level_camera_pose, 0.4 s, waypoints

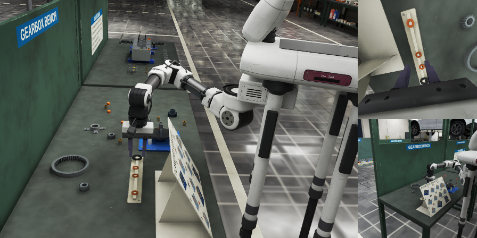R -109 665 1153, 0 100 0, -100 0 -7, 37. Base. Camera 786, 3 41 91, 100 -7 0
R473666538500600500400500493037 B500500500

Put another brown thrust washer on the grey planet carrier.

R474673515500600500400500493038
